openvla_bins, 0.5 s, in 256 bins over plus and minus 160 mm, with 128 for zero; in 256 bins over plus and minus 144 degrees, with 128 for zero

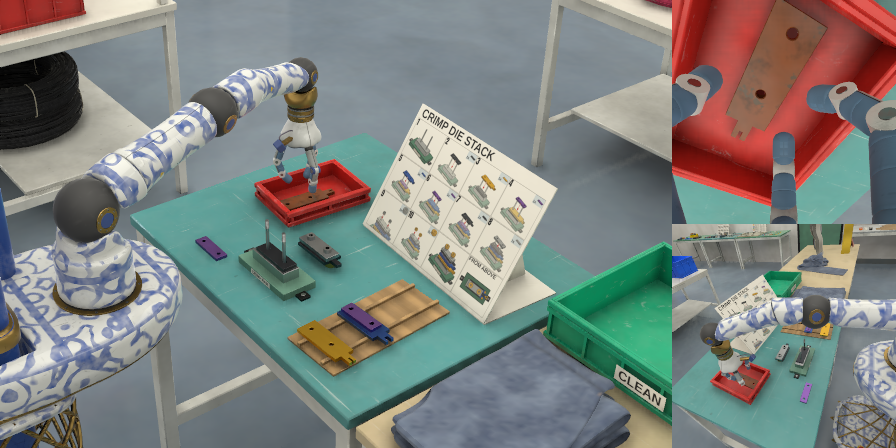R -81 -107 2389, -2 87 50, -50 -44 75, 56, tips 0 -55 146, 23 14 147, -23 13 147. Base. Camera 1279, 1 -84 -55

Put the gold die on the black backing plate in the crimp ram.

137 139 63 128 138 133 101 128 128 128 128 128 128 128 128 128 128 128 128
